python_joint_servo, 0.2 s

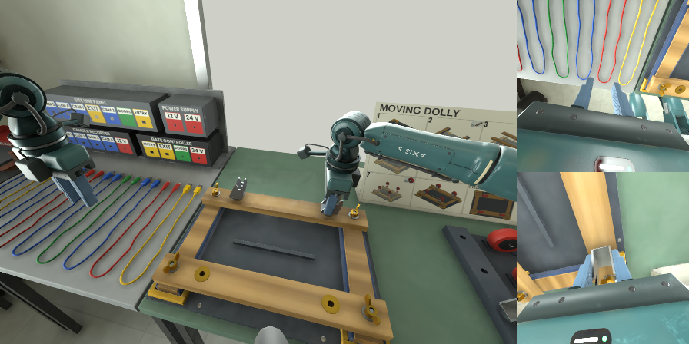R joints 87 34 -90 87 -92 88 -27, 516 -156 74, 0 1 -100, 98 -18 0, 33. L joints 99 73 -88 105 -85 100 17, 419 381 166, 0 0 -100, -25 -97 -1, 34. Torso joints 332. Base. Camera 117 4 469, 80 4 -60, 5 -100 0
right.servo_j([1.525, 0.593, -1.563, 1.516, -1.604, 1.539, -0.466])
right.gripper.move(0.033)
left.servo_j([1.729, 1.277, -1.528, 1.829, -1.481, 1.747, 0.303])
left.gripper.move(0.034)
torso.move(0.332)
base.move(0.000, 0.000, 0.000)

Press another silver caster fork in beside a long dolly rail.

right.servo_j([1.525, 0.594, -1.561, 1.518, -1.604, 1.540, -0.465])
right.gripper.move(0.000)
left.servo_j([1.728, 1.280, -1.528, 1.832, -1.482, 1.744, 0.303])
